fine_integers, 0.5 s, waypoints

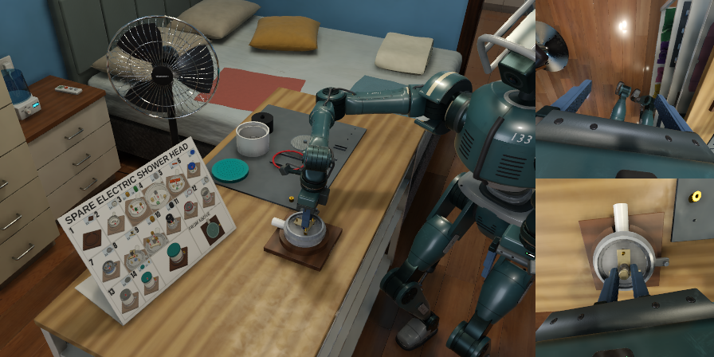R 527 -241 888, 4 -6 -100, -83 -56 0, 21. L 436 276 1037, 1 0 -100, 22 -98 0, 110. Base. Camera 1212 490 1802, -48 -63 -61, -80 60 0
52727,-24143,88792,27349,-14624,973,2129,43553,27591,103652,-31221,-3473,-82,11000,0,0,0

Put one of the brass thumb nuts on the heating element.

52762,-24167,90257,27383,-14563,990,2108,43572,27572,103637,-31220,-3474,-80,11000,0,2,0
